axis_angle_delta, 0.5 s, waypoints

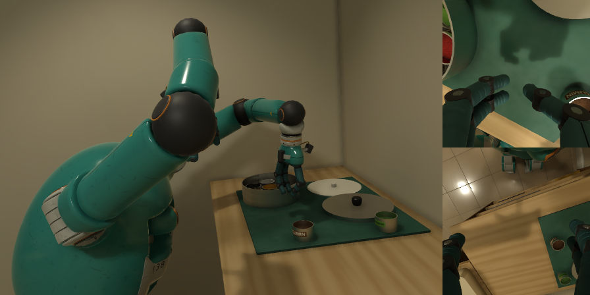R 299 -54 312, 0 0 -100, 0 100 0, 126, tips 0 -75 146, 12 74 147, -12 74 147. L 459 242 101, -9 10 -99, 66 -74 -14, 16, tips 0 17 145, 12 -16 147, -12 -16 147. Base. Camera 531 -819 476, -24 95 -21, 97 22 -10

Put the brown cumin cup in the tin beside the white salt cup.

right position: 0.0 0.0 0.0; rotation: 0.76 0.55 -0.36 0.1
left position: 4.9 -14.3 -1.2; rotation: -0.01 0.00 -1.00 11.7; gripper: 1.6; thumb: 0.0 0.0 0.0; index: 0.0 0.0 0.0; middle: 0.0 0.0 0.0
base: 0.0 0.0 0.0
